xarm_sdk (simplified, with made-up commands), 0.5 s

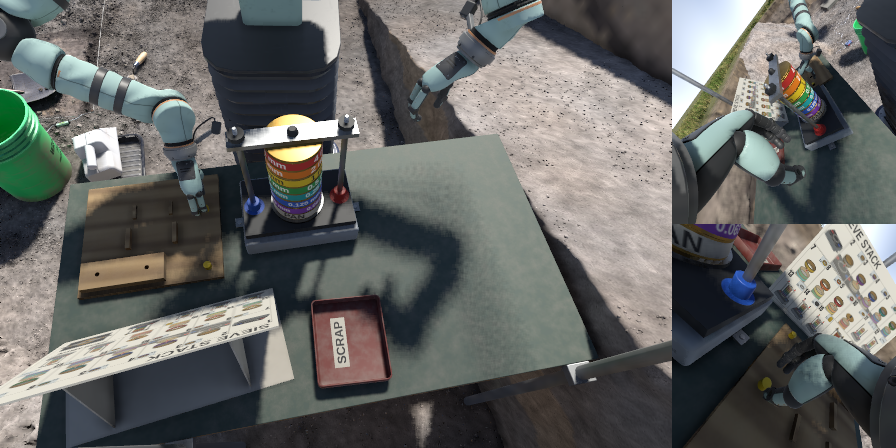R 415 -158 775, 0 1 -100, 99 14 0, 32, tips 13 17 105, 17 62 106, 3 62 105. L 371 300 1022, 0 -1 -100, -47 88 -1, 36, tips 13 -15 104, 18 -63 105, 3 -64 105. Base. Camera 900 89 1587, -46 6 -89, 4 100 4
right.set_servo_cartesian([415.3, -158.3, 774.9, -180.0, -0.4, 97.8])
right.set_gripper_position(339)
right.move_thumb(12.8, 17.0, 104.7)
right.move_index(17.4, 61.6, 105.5)
right.move_middle(3.4, 61.8, 105.4)
left.set_servo_cartesian([371.0, 299.7, 1021.8, -179.7, -0.1, -151.9])
left.set_gripper_position(384)
left.move_thumb(12.9, -14.6, 104.2)
left.move_index(17.7, -63.4, 105.2)
left.move_middle(3.3, -63.9, 105.3)
base.move(0.0, 0.0, 0.0)

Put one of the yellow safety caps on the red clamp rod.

right.set_servo_cartesian([415.7, -159.3, 749.8, -180.1, 0.4, 97.8])
right.set_gripper_position(271)
right.move_thumb(12.8, 22.5, 103.7)
right.move_index(17.4, 58.1, 105.0)
right.move_middle(3.4, 59.8, 104.9)
left.set_servo_cartesian([370.9, 299.7, 1021.9, -179.7, -0.1, -151.9])
left.set_gripper_position(385)
left.move_thumb(13.1, -14.4, 104.2)
left.move_index(17.7, -63.5, 105.2)
left.move_middle(3.3, -63.2, 105.3)
base.move(-0.1, -0.1, 0.0)
